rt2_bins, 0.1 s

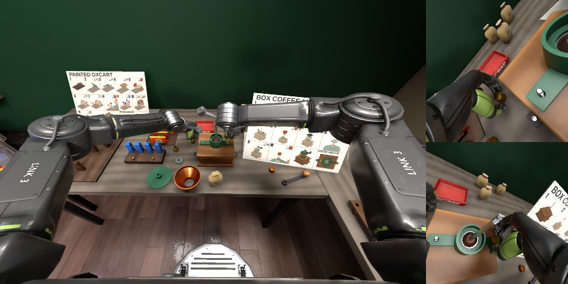R 545 -72 113, 1 1 -100, 90 -44 0, 26, tips 16 26 124, 24 67 125, 6 68 125, -10 40 62, -22 40 55. L 626 110 24, 0 0 -100, -94 34 0, 29, tips 15 -25 124, 24 -69 125, 7 -69 125, -10 -40 66, -21 -39 60. Base. Head 0 47. Camera 104 1 559, 69 0 -73, 0 -100 0

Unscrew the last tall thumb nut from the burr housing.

0 128 129 128 128 128 97 207 128 128 128 128 128 128 128 128 128 128 128 128 128 128 128 128 128 128 128 128 128 178 128 128 128 128 128 128 128 128 128 128 128 128 128 128 128 128 128 128 128 128
